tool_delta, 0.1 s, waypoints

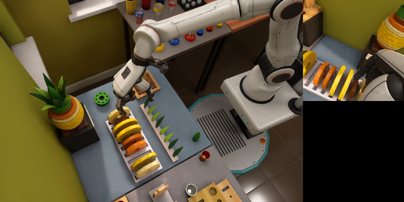R -30 803 417, 25 95 -15, -87 16 -47, 70, tips 21 4 177, 21 129 178, 9 62 105, -14 57 93, -31 56 84. Base. Camera 982, 3 88 48, 100 -4 0

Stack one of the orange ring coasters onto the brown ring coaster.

R526517507500489500499t500501500i500499500m500500499r500500500l500500499 B500500500
